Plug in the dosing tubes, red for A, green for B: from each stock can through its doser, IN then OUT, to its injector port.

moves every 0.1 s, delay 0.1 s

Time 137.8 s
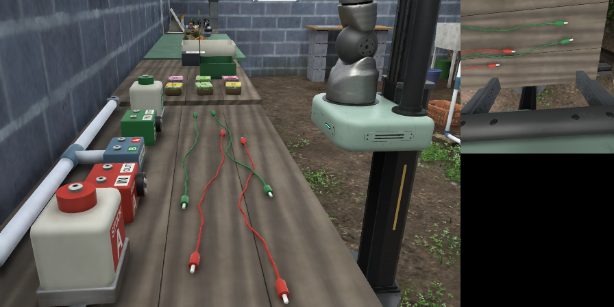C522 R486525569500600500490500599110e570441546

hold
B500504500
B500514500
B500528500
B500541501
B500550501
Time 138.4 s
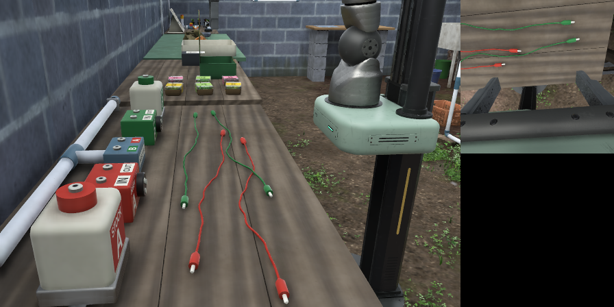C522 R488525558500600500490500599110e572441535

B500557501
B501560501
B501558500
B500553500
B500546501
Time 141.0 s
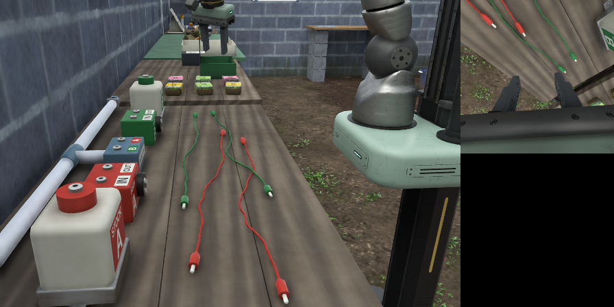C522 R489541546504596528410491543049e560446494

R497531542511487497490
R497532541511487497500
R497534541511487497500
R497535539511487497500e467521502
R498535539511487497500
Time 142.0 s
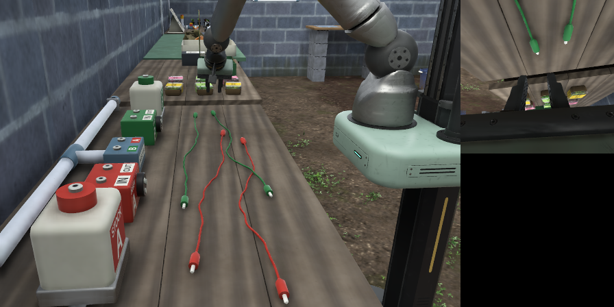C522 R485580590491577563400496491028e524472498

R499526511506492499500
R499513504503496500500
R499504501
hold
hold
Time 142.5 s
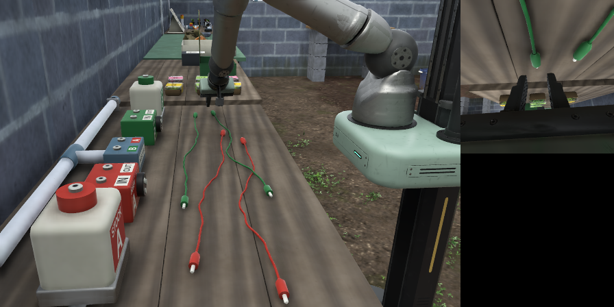C522 R484592596485571569402500478028e512489492

R500512501501499500500
R500523503501498500500
R499522502
R500514501
R500507500
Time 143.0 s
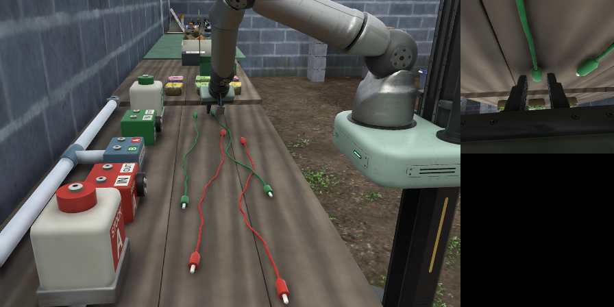C522 R484599597484571569403500477028e508498490

hold
hold
R500503500499500500472
hold
R499503500
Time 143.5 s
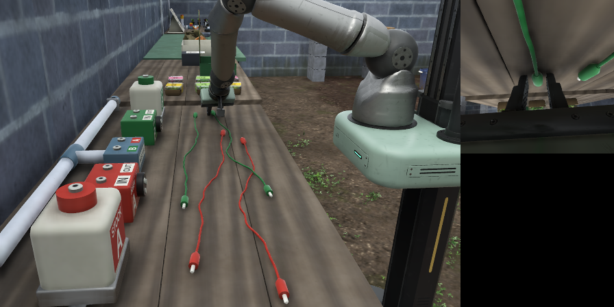C522 R484600597483570569403500477014e507499490

hold
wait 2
R498495500496503503500
R496487499492507506500
R496477500490510508500
R495473499489511509500
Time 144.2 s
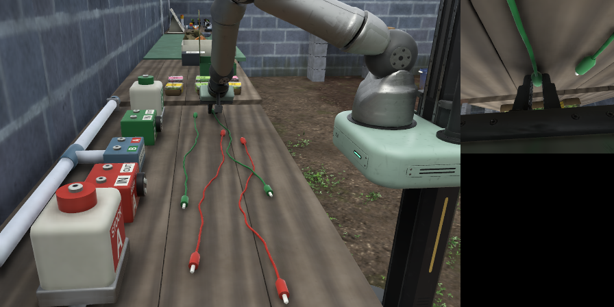C522 R483598597484574566402494482013e511492496

R493472499488512510500
R491473498488512510500
R490474498488511509500
R489474497489511509500
R487474497489512510500e526485519
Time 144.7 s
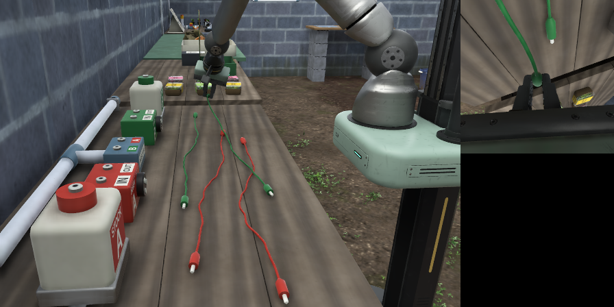C522 R479583596483584552403476508013e531469517

R486476496488512510500e522489517
R485478497488511510500
R484478497488511510500
R483479496488512510500
R482480496489512510500
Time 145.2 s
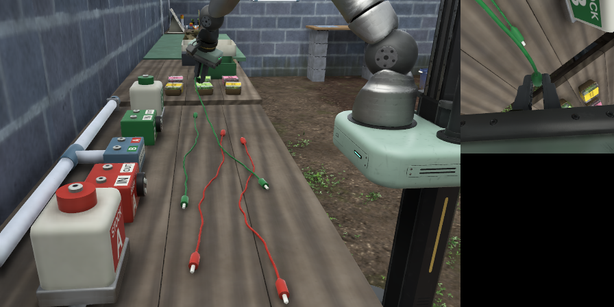C522 R471569594477590536414464536013e542463527

R482481496489512510500
R481482495489512509500
R480484495488511509500
R480485495488511510500
R480486496489512510500
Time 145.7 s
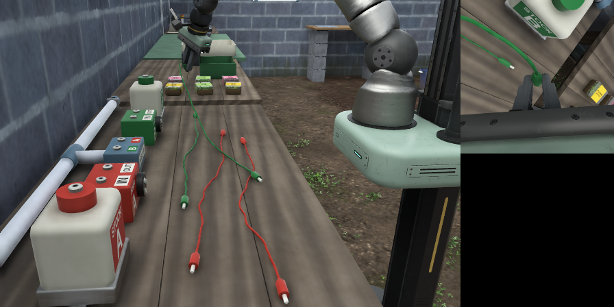C522 R460558590467592520434462565013e546464532

R479487495489512510500
R478489494489511510500
R479490496489511510500
R478491495488512510500
R478493495488512510500
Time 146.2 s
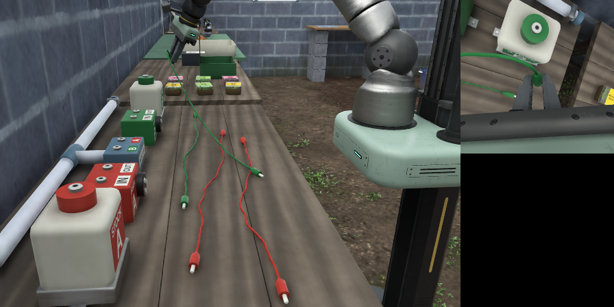C522 R449552588455589510455467583013e545466535

R477495495489512510500
R477497495489512510500
R478500494489511510500
R479504496489511510500
R480509497489512510500
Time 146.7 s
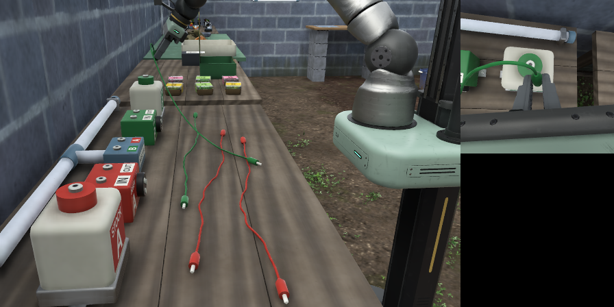C522 R437550584441580503481482597013e543469539

R482513497489511509500
R488513498491509508500
R494511500494506506500
R498506501497503503500
hold
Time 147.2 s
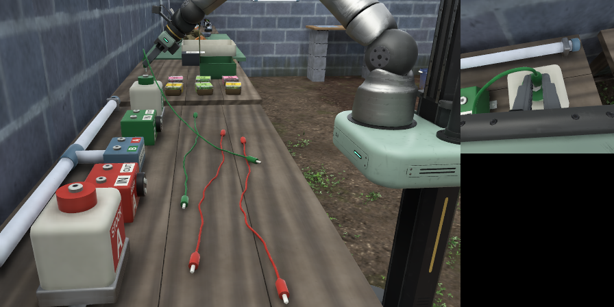C522 R429555583429571501501499600013e543475545

hold
hold
hold
hold
R501500497
R501500495
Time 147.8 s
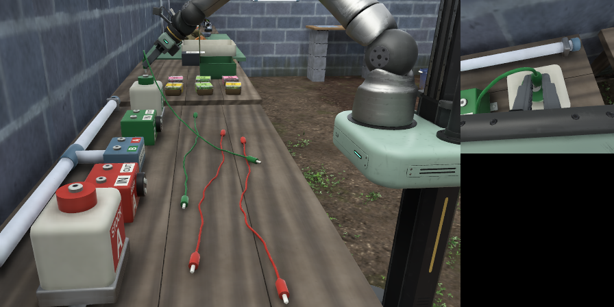C522 R429556583429571501501500600013e543475545

R501503496
R500506499
R500507500
R501507500500500499500
R501510500
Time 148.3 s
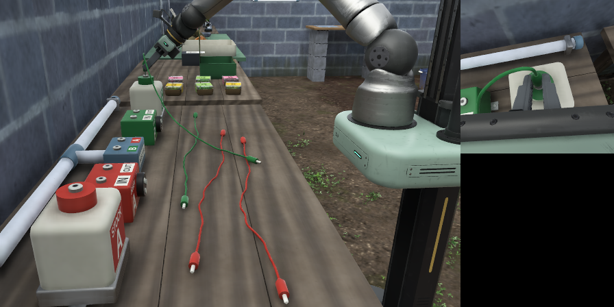C522 R429558582429570501501500600013e543475546

R502516499499500497500
R503519498498500496500
R504523497498499494500
R505526496497499493500
R505526496
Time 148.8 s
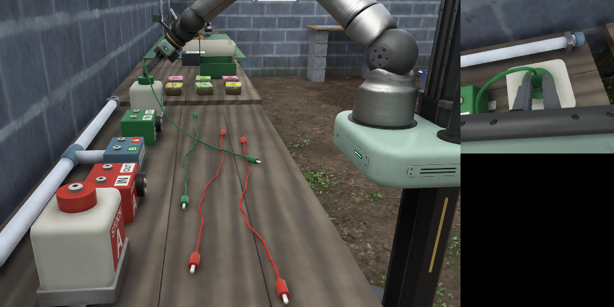C522 R429561582430571501502500600013e541477546

R505527496497499493500
R505525496
R504516497499499496500
R502506498500500499500
R501500499500500500500
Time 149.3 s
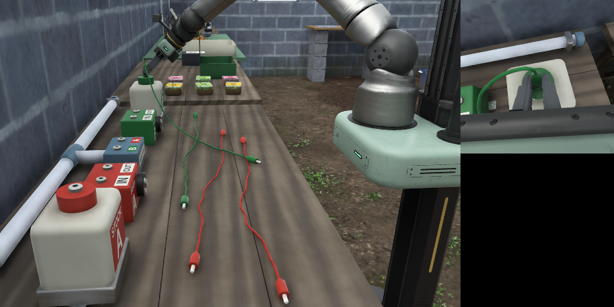C522 R429561582430571501502500600013e541477546

R501496499500499501500
hold
R501495499
R501495499500500500500
hold
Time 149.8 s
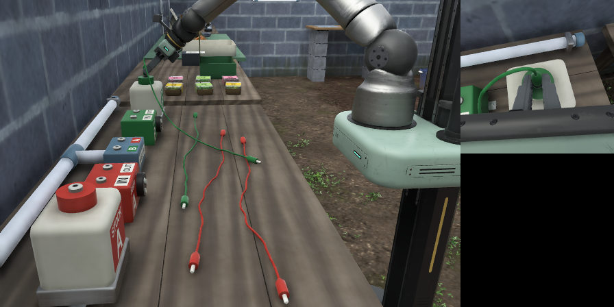C522 R429561582429571501501500600013e542477547

hold
R501495499500500501515
hold
hold
hold
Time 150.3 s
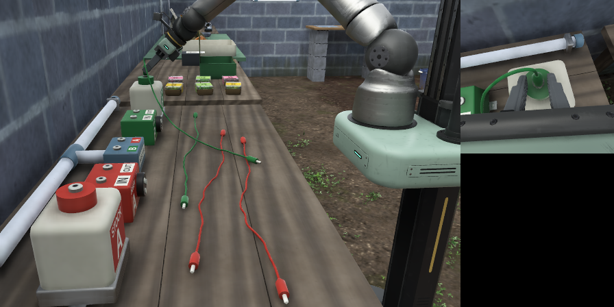C522 R429560581429570501501500600028e543476546

R501500500
R513498498499501498500
R526495494498502496500
R536495486496503492500
R542497479495504488500
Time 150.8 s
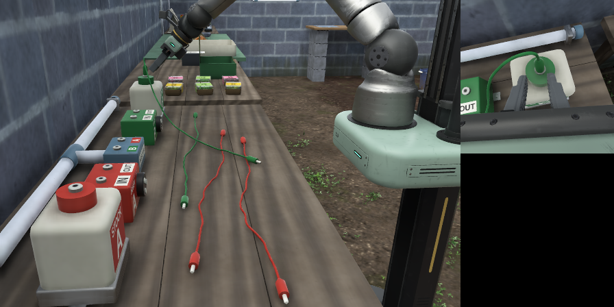C522 R437559580432574501504502600028e546472545

R542500472494505485500
R541503468493506484500
R539505466492507483500
R537506464492507483500
R535508462493507483500
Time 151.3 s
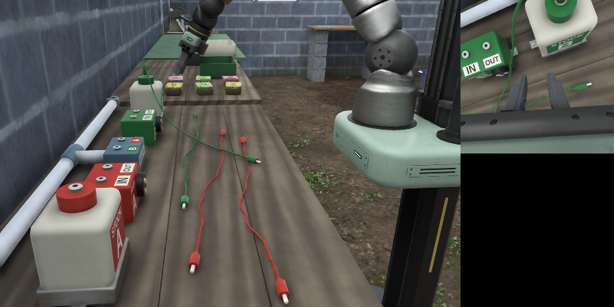C522 R462560562458591497518512598028e551457524

R534510461493506482500
R533510460492506482500
R532511460492507483500
R530512459492507483500
R529513458492506482500
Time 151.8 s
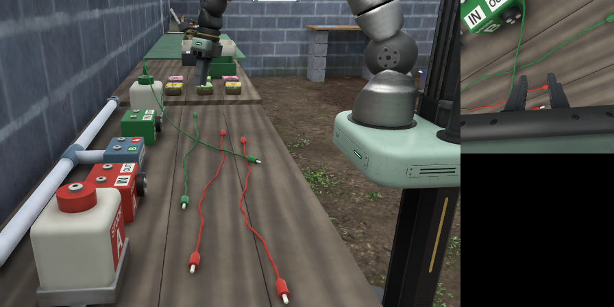C522 R479565543485598489533516593028e551453514

R529513458493506483500
R528514458493507483500
R527514459492507483500
R526515459492506483500
R527516458492506483500
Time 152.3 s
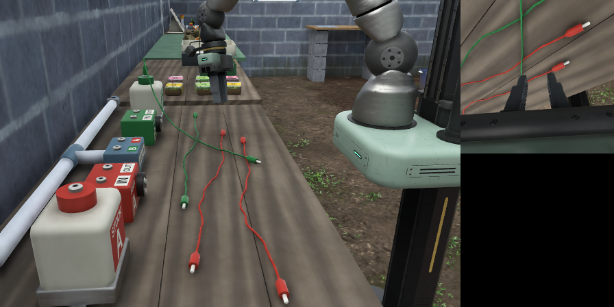C522 R495573520515596475550514585028e547454508

R525517458493506484500
R524518458493507484500
R524519458492507484500
R523522460492506484500
R521523462492506484500e473523496
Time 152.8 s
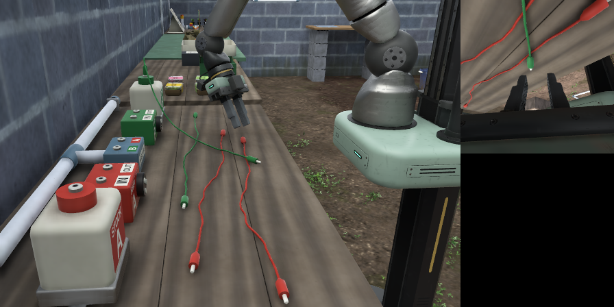C522 R510583497540583460564507577028e538460505

R515522471494505487500
R509519483496504491500
R504511493
R501504498499501499500
hold
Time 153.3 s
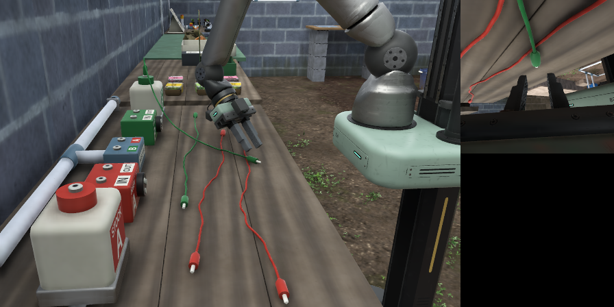C522 R516592486551571451570500572028e527470504

hold
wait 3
R500500501
hold
hold
hold
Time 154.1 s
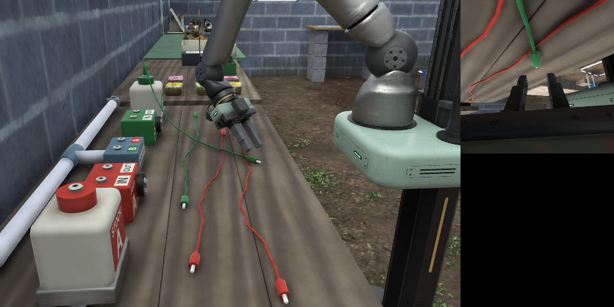C522 R516592486550571451570500572028e527470505

R499511500
R499520499500500500495
R499517499
R501508500500500500493
R503502503
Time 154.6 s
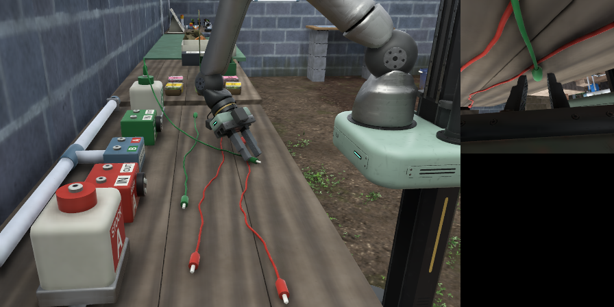C522 R516599486551571451570500572028e523475505

R504500505
R504500505
R504501504
R503503502
R501506500
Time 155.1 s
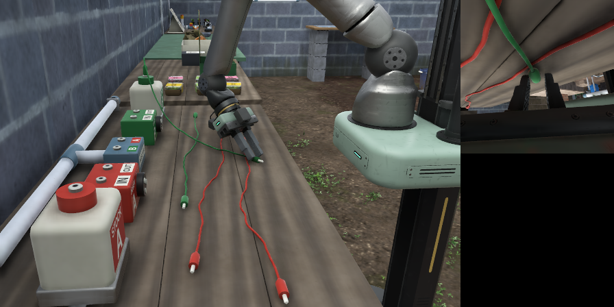C522 R518599488550571451570500572021e523475507

hold
R500501500
R500501500500500500479
hold
hold
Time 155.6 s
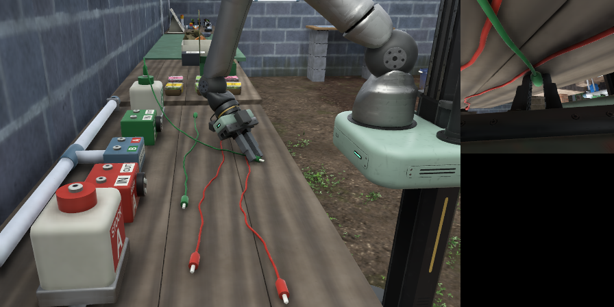C522 R518600488551571450570500572013e522476507

hold
hold
hold
R496488501502498505500
R492475502504495510500
R486468505505494513500
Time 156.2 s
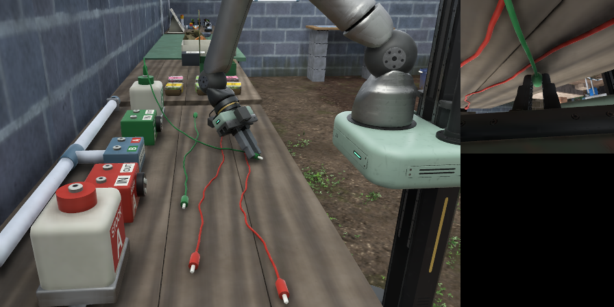C522 R517597489548574453568502573013e524473506

R477468510506493515500
R472470513506493516500
R470474513506493516500
R467478514506493516500
R466480514507492516500
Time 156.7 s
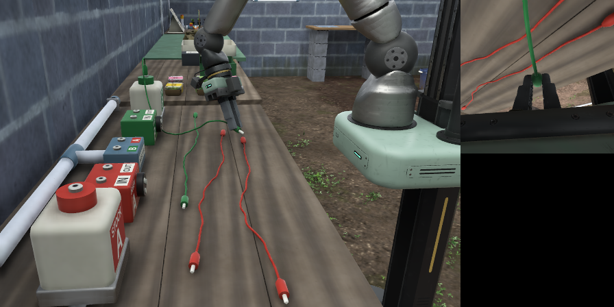C522 R503580494529590467555513582013e540458501

R466483515507493516500
R465485515506493516500
R466486515506493516500
R465487515506493516500
R466489515506493516500
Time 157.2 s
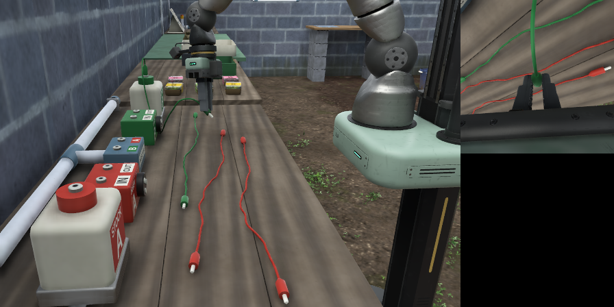C522 R483571502503598480538518591013e547453500

R465490516506493516500
R465492515507493516500
R465493515507493516500
R466494515506493516500
R466496516506493516500
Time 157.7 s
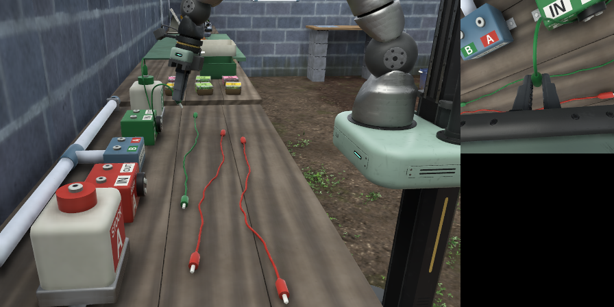C522 R462566511472595490518515597013e547453502

R465498515506493516500
R466499514506493517500
R466501515506492517500
R466505514506492516500
R466510513506493516500
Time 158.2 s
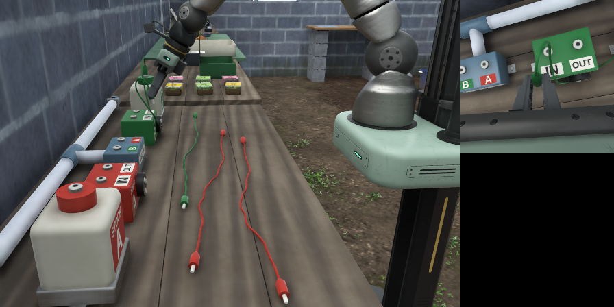C522 R444566518447585493501508600013e544457510

R470513512506493516500
R478514509504495513500
R487514504503497509500
R494509500502498505500
hold
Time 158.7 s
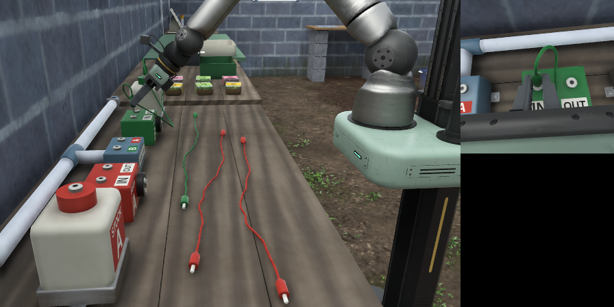C522 R432573522430571494491499600013e538469531

hold
hold
hold
hold
hold
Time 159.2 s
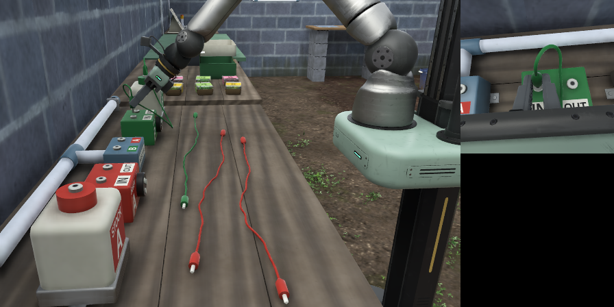C522 R432573522430571494490499600013e538470532

hold
R500504500
R501507500
R501508500
R501508499499500499500
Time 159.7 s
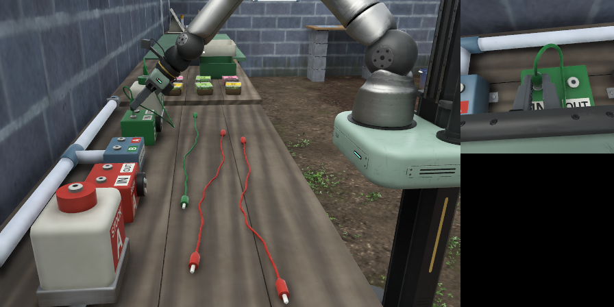C522 R432575522430571494490499600013e538471533

R501511499
R503515499499500497500
R504517499499499495500
R505519499499499494500
R506523498499500494500
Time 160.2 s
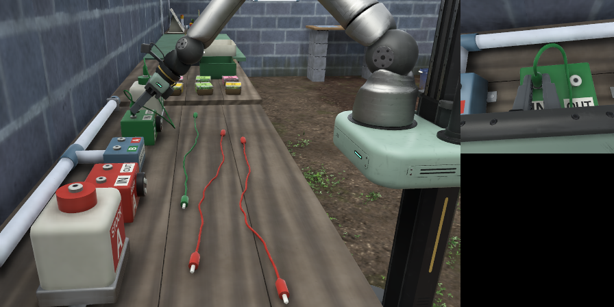C522 R431578522430571493490500600013e536473535

R507525498499500493500
R507524498
R507520498
R505513499499499496500
R502505500500499499500
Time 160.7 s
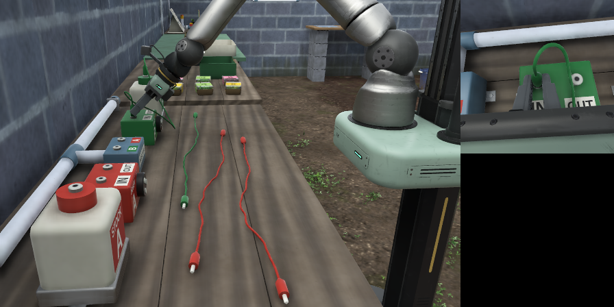C522 R432579522430571494490500600013e536474535

R501500500500500500500
R501497500500500500500
R501496500
hold
hold
R501496500500500501515
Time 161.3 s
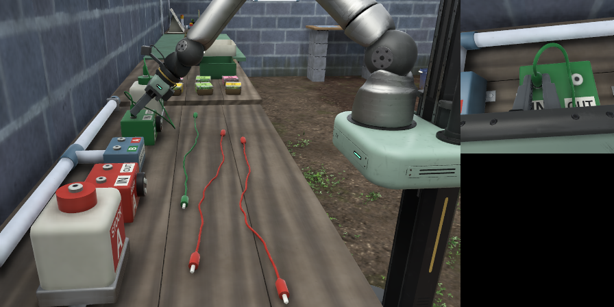C522 R432579522430571493490500600013e536473535

hold
R501497500500500500500
hold
R503499501501499499500
R510498502502498498500
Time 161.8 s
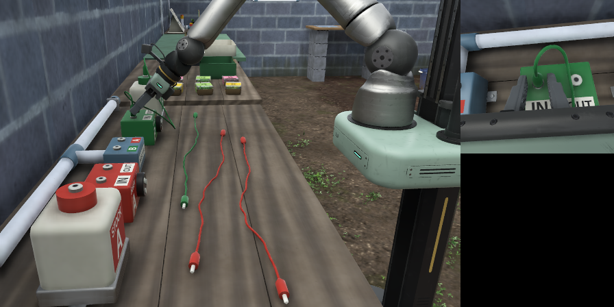C522 R432578522430571493490499600028e537473535

R516496503504496497500
R521495505507494494500
R523495508509492492500
R523496510510490491500
R522496514511489490500
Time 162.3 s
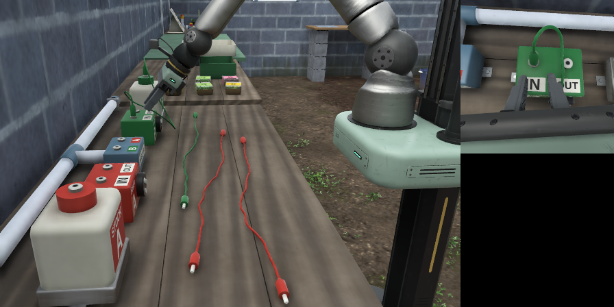C522 R443576526439579496476487596028e542464528

R521496515512489489500
R519498517512490489500
R518499520511490490500
R517500521511489490500
R515501521512489490500
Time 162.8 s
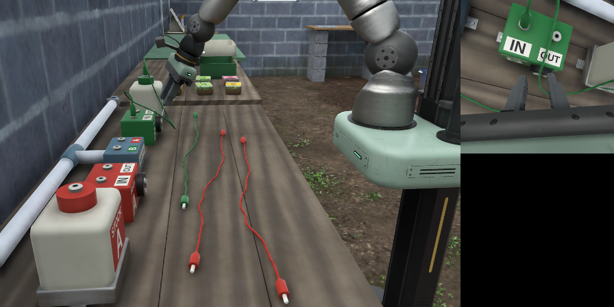C522 R453574535454589503455474586028e544460520

R513501521512490490500
R513501523511490490500
R512502524511490490500
R511504523512489490500
R510504523512489490500
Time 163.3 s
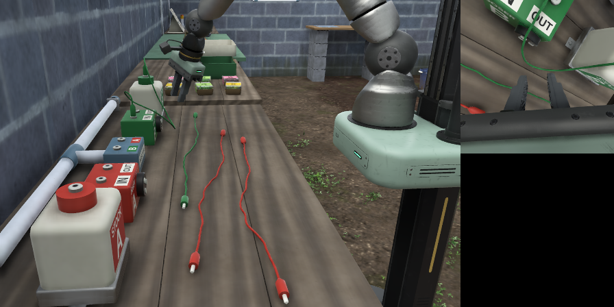C522 R460575548469594516434467567028e542460516

R509504524511490490500
R509504525511490490500
R508504524512490490500
R507505524512489490500
R506507524511489490500
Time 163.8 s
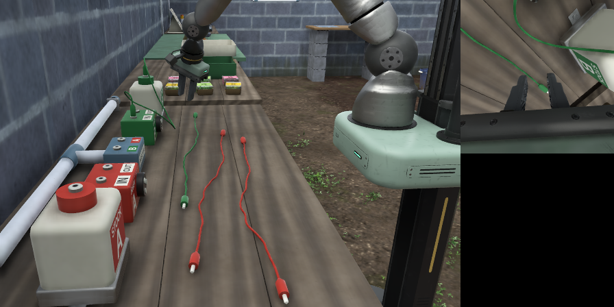C522 R464577561482593532416468544028e537463513

R506507525511490490500
R506507525512490490500e484511490
R504507525512489491500
R504508524512489491500
R505510524512490490500
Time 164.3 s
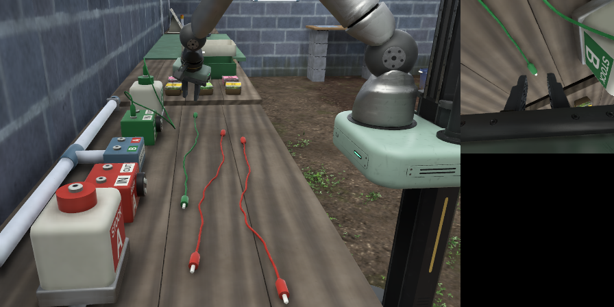C522 R467582577490585551404479516028e527470509

R503511523512490490500
R503512523511489490500
R503514521511489490500
R501515516510491492500
R500514509508493494500
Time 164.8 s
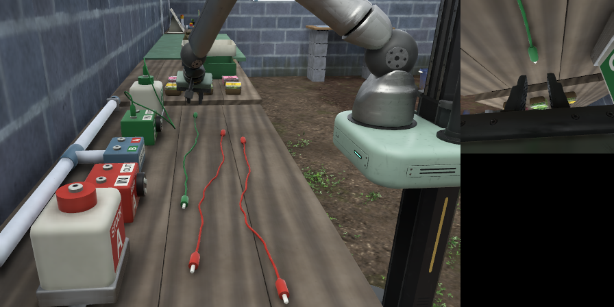C522 R468589589493574567400496494028e517482503

R501509504506495496500
R501504501
hold
hold
R500512501500502500500
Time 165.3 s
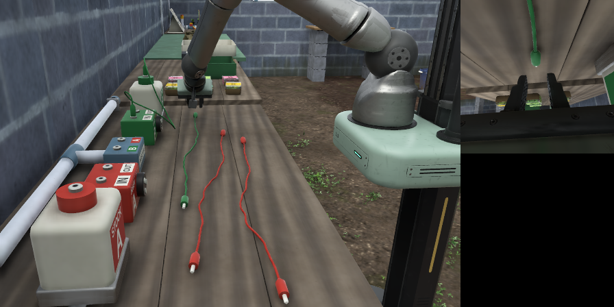C522 R469592590492571570401500489028e514486499

R500523501500504500500
R500522501
R500514500500501500500
R500507500
hold
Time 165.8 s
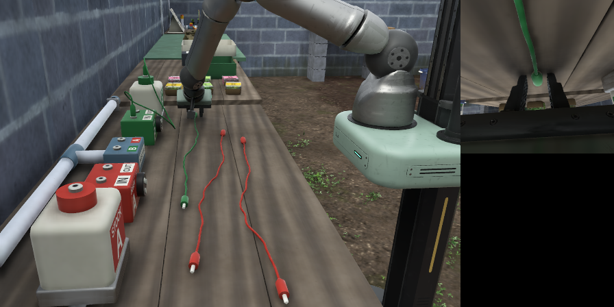C522 R469600590495570571400500493028e510493500

R500502500500500500472
hold
hold
R500502500499500500500
hold
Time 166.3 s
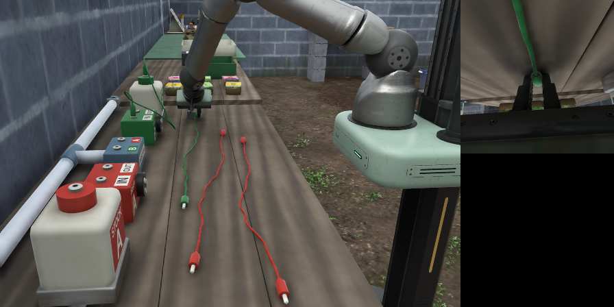C522 R469600590495570571400500493013e510493500

hold
R499493499496503503500
R497483498492507506500
R496473498490509509500
R494470494489510510500
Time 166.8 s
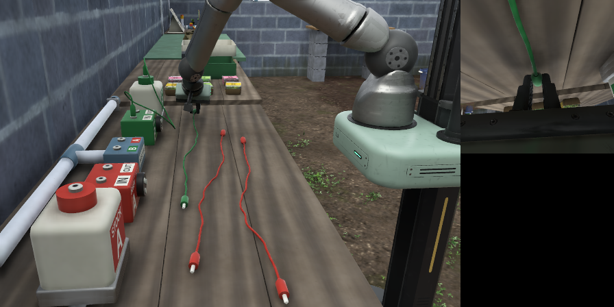C522 R467594589495577564400492503013e516484508

R492469491489511510500
R491471488488511510500
R489474486488510510500
R488476485488510511500
R488479483488511511500
